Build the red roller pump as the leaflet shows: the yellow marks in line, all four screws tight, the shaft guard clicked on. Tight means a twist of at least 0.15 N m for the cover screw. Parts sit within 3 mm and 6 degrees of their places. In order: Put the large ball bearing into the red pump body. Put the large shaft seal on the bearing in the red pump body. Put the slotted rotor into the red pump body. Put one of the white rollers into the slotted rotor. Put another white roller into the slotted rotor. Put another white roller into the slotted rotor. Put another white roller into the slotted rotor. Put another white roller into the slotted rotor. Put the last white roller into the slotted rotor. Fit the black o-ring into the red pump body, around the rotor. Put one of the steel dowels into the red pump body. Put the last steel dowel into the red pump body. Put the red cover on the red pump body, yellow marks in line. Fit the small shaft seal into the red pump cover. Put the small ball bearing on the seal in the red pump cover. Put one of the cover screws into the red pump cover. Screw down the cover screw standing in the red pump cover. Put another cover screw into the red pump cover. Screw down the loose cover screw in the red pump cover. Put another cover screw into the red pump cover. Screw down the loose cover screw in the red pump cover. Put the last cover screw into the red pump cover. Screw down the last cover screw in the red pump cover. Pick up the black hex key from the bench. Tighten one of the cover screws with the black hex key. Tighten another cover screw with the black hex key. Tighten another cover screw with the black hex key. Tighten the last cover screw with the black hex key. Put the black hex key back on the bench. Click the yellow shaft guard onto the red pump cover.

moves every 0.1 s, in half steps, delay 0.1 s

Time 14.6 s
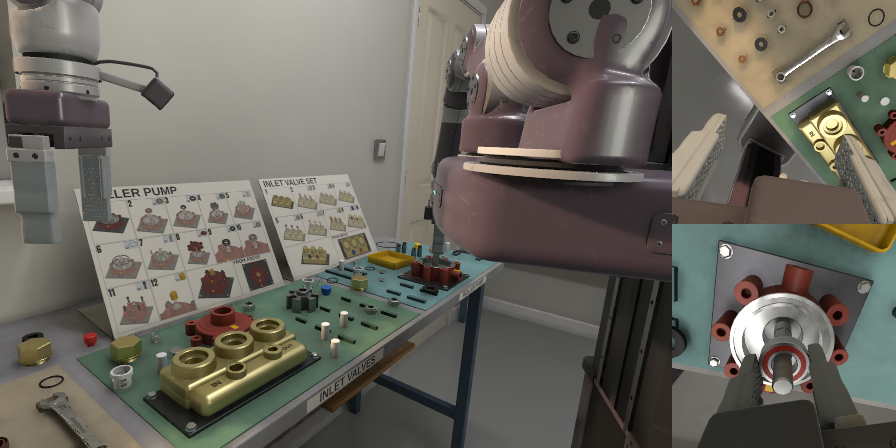C511 R577570532500600499524501597041e575453498 L433523353500600500491500600094e486421343

R501554496
R502530498
R502510498
R500502498500500500510
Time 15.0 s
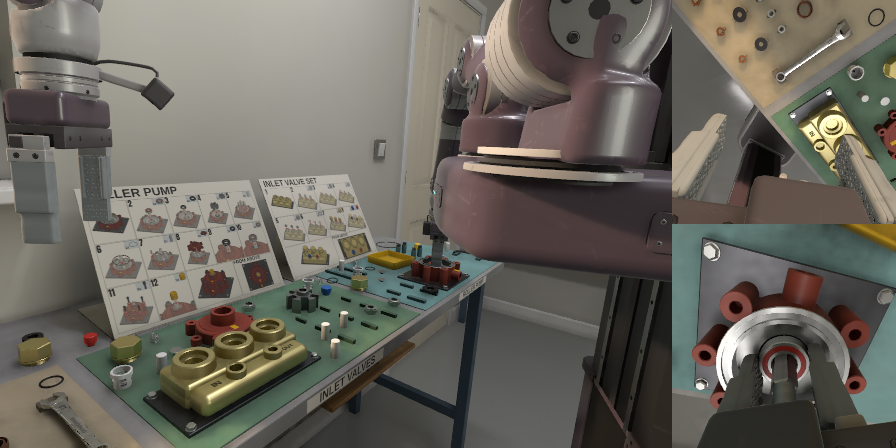C511 R577582532500600499524501597041e575463499 L433523353500600500491500600094e486421343

R500498498500500500507
hold
hold
hold
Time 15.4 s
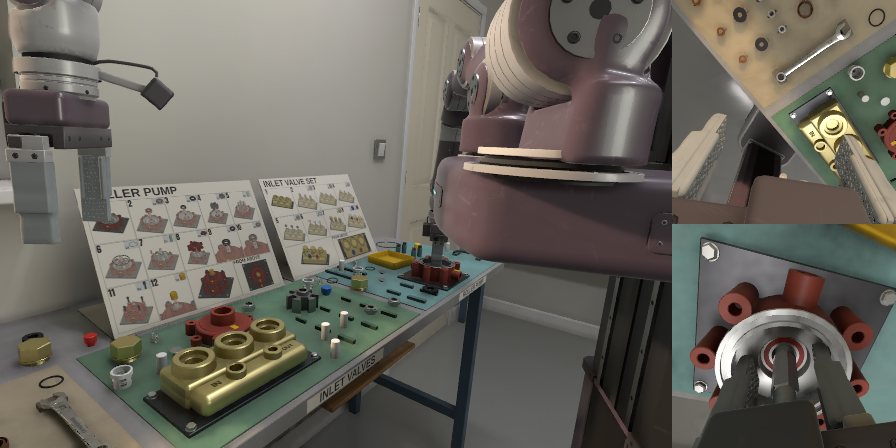C511 R577582532500600499524501597048e575463500 L433523353500600500491500600094e486421343

hold
R503482496
R503464496
R502440498500502500500
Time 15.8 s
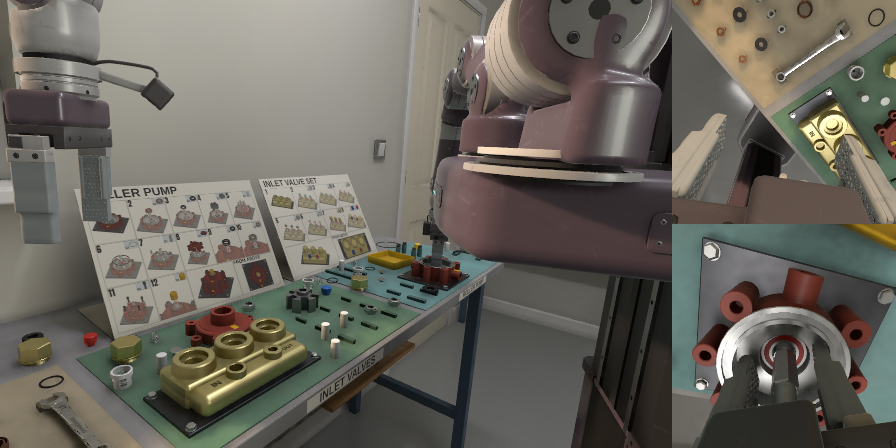C511 R577580532500600499524501597048e575462499 L433523353500600500491500600094e486421343

R500420498500504500500
R500402498500506500500
R497400493500506500508
R483432481500506500500
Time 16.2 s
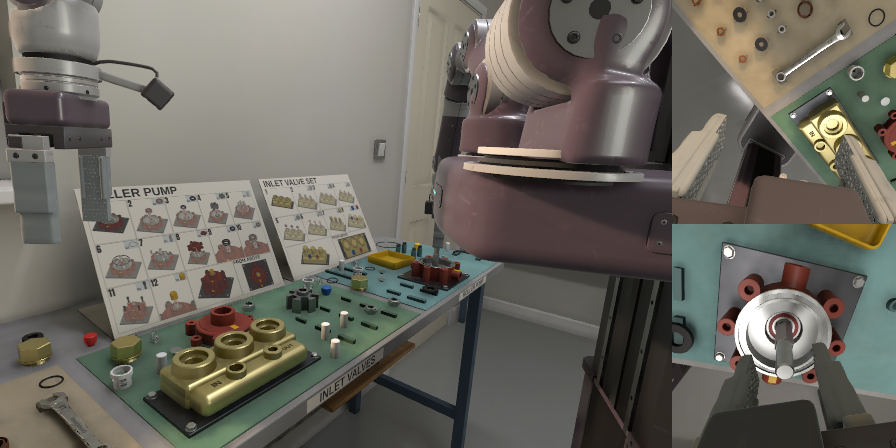C511 R577564532500600500527500596049e574449496 L433523353500600500491500600094e486421343

R466470460498508500500
R465502431498508500500
R473516408500508500500
R479522395500508502500
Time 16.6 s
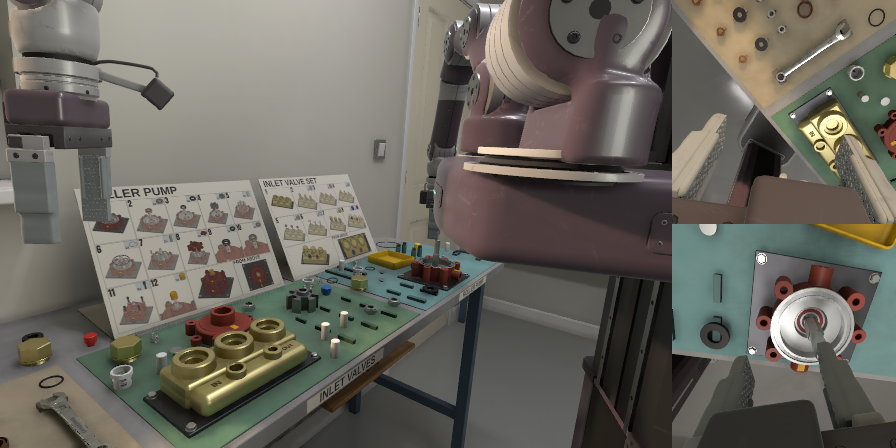C511 R570559522501600500532500595056e570439491 L433523353500600500491500600094e486421343

R482524393500508502500
R485538410500506502500
R489554431500506500500
R495554459498506500500
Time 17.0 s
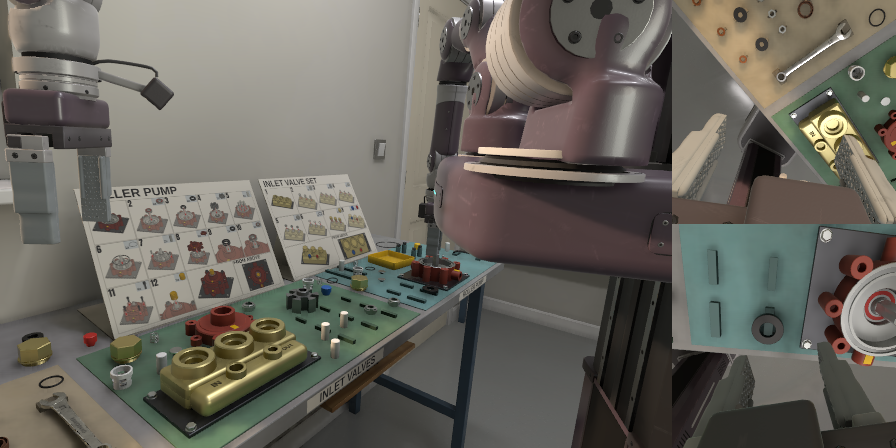C511 R566566502500600500537500593056e567439488 L433523353500600500491500600094e486421343

R497540481e495538503 Le500498500
R501520496
hold
hold
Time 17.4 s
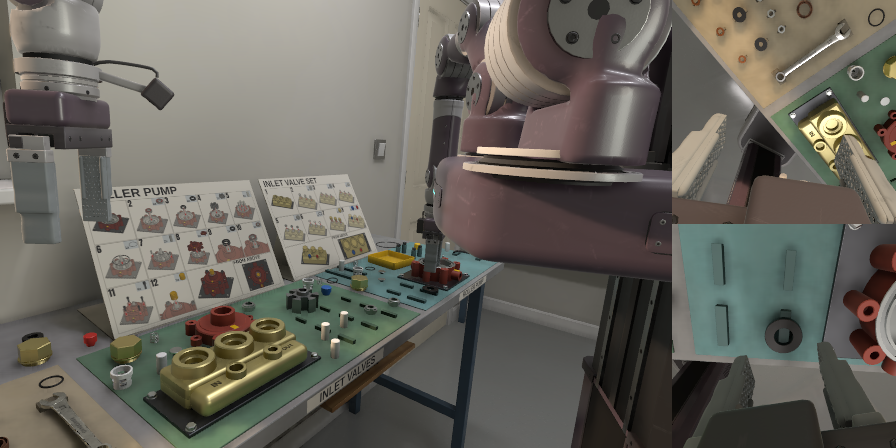C511 R566573499500600499539501592056e566447490 L433523353500600500491500600094e486421343

hold
R500512498
R500530498
R502550498e498550522
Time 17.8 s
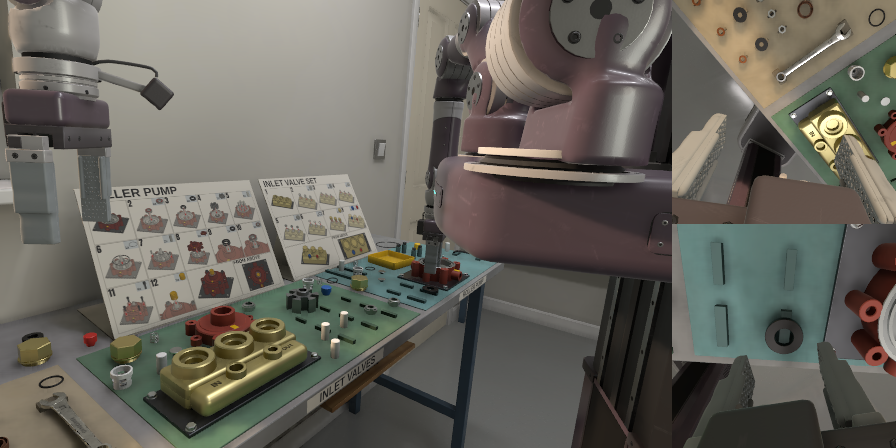C511 R566575499500600499539501592056e566447490 L433523353500600500491500600094e486421343

R505560497502502500500e499558528
R502552498e501552518 Le500500502
R503534496
R501514496
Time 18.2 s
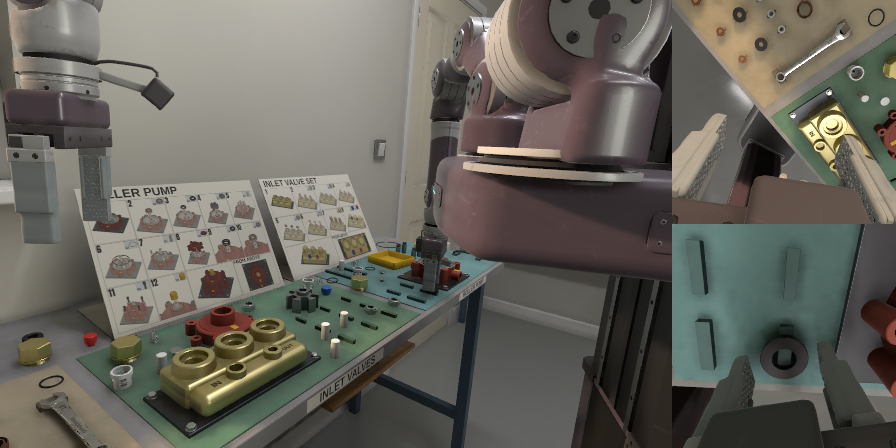C511 R566586499500600500540500592056e566458494 L433523353500600500491500600094e486421343

R501504496
hold
hold
R502498498500500500497
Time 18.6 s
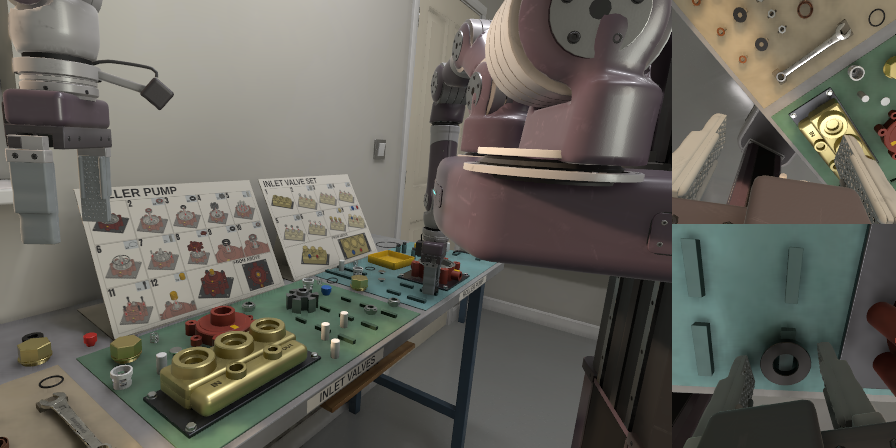C511 R566588498500600500540500592056e566461495 L433523353500600500491500600094e486421343

hold
R502496498500500500497
hold
R500498498500500500497
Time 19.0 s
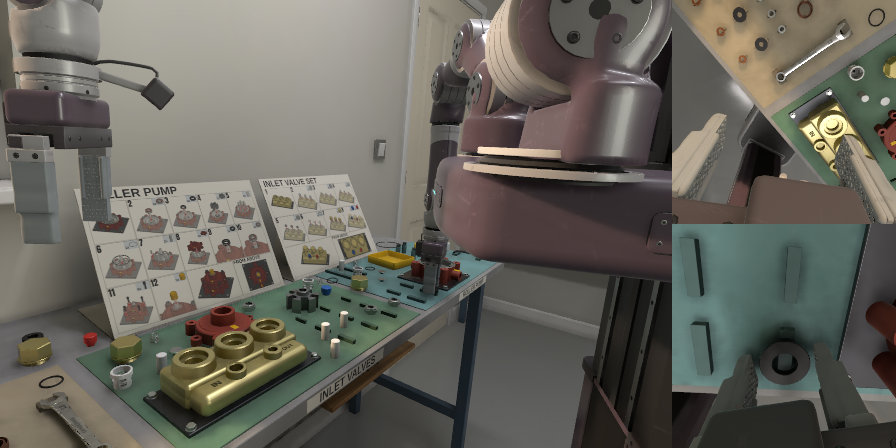C511 R566588498500600500540500592050e566461495 L433523353500600500491500600094e486421343

hold
R500498498500500500497
hold
R502498498500500500497
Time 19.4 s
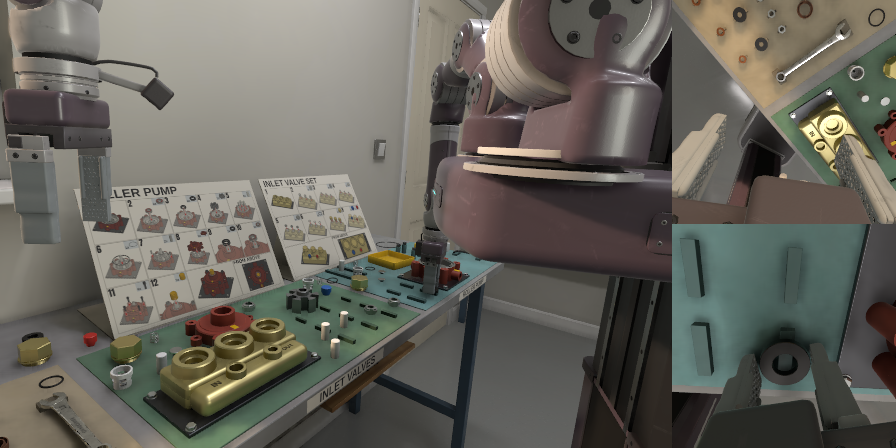C511 R566588498500600500540500592044e566461495 L433523353500600500491500600094e486421343

hold
R500498498502500500497
hold
R500498498500500500497
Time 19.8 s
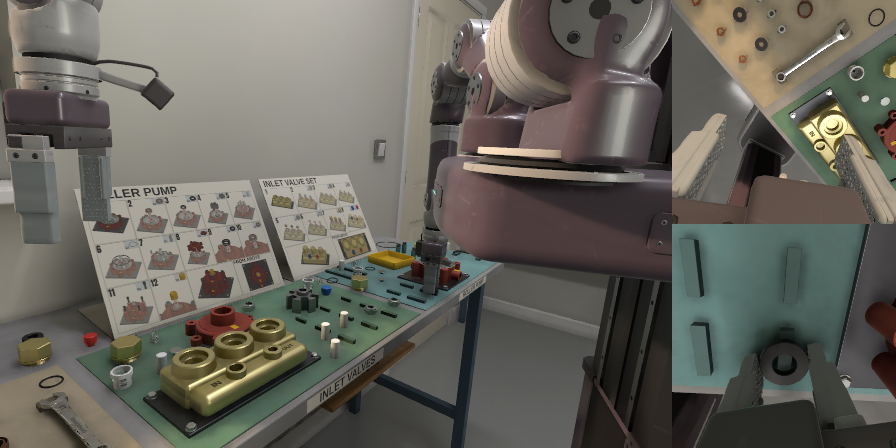C511 R566588498500600500540500592040e566461495 L433523353500600500491500600094e486421343

R502498498
R502498498500500500497
hold
hold
R500482498500500500497
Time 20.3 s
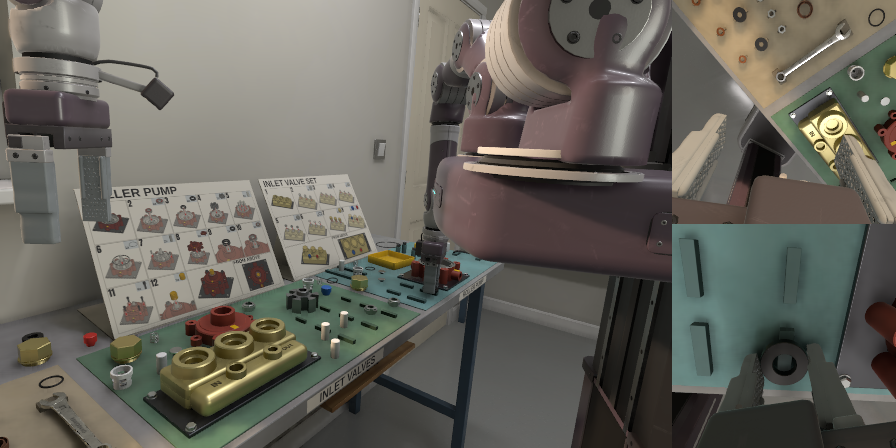C511 R566588499500600500540500592039e566461495 L433523353500600500491500600094e486421343

R502460500
R505432509
R508412522500502500500e509418473
R515408543500504500500e515424472
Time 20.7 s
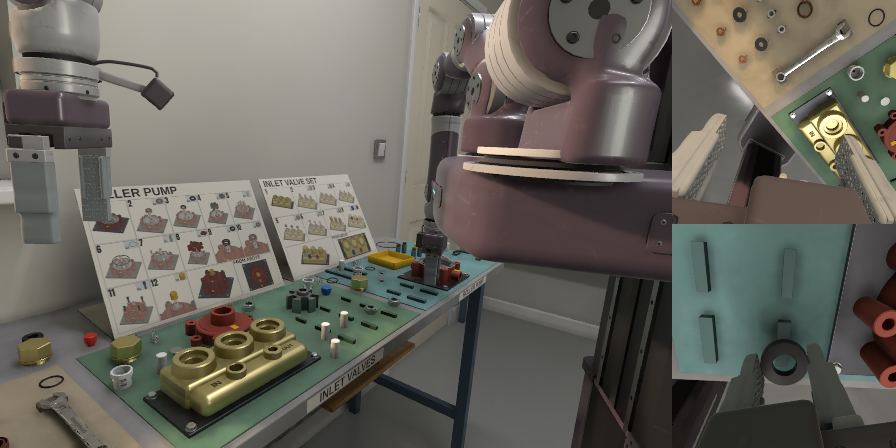C511 R566580499500600500540500592039e567453493 L433523353500600500491500600094e486421343

R522416564e518436479
R528432584498504500500
R530446596
R532456599500504500500
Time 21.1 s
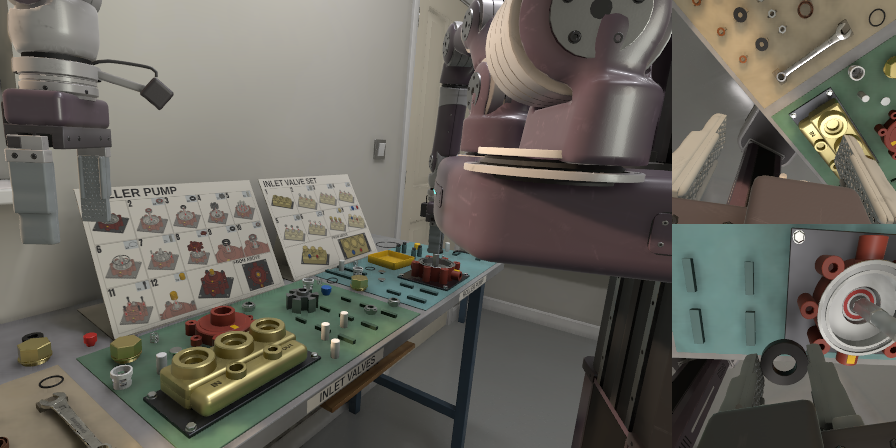C511 R570563512500600500542500591039e570440489 L433523353500600500491500600094e486421343

R529464592
R522490563500502498500
R511512530500502498500
R505514509
